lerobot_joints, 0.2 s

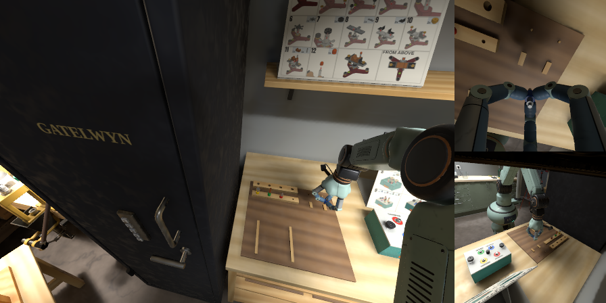R joints 10 35 94 1 46 89, 525 -93 948, 0 0 -100, -17 -99 0, 10, tips 0 -13 131, 11 6 132, -11 6 131. Torso joints 305. Base. Camera 53 227 1567, 74 15 -65, 20 -98 0
{"j1.pos": 10.0, "j2.pos": 34.9, "j3.pos": 93.7, "j4.pos": 1.4, "j5.pos": 45.7, "j6.pos": 88.9, "grip.pos": 7, "thumb_x.pos": 0.0, "thumb_y.pos": -13.4, "thumb_z.pos": 131.4, "index_x.pos": 11.1, "index_y.pos": 6.0, "index_z.pos": 131.6, "middle_x.pos": -10.9, "middle_y.pos": 6.2, "middle_z.pos": 131.4, "t1.pos": 305.2, "forward.pos": 0.0, "left.pos": 0.0, "turn_left.pos": 0.0}

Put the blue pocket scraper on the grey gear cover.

{"j1.pos": 15.3, "j2.pos": 33.5, "j3.pos": 94.4, "j4.pos": 1.7, "j5.pos": 46.9, "j6.pos": 70.4, "grip.pos": 0, "thumb_x.pos": 0.0, "thumb_y.pos": -7.4, "thumb_z.pos": 127.4, "index_x.pos": 2.1, "index_y.pos": 1.0, "index_z.pos": 125.6, "middle_x.pos": -2.9, "middle_y.pos": 1.3, "middle_z.pos": 125.4, "t1.pos": 305.2, "forward.pos": 0.0, "left.pos": 0.0, "turn_left.pos": 0.0}
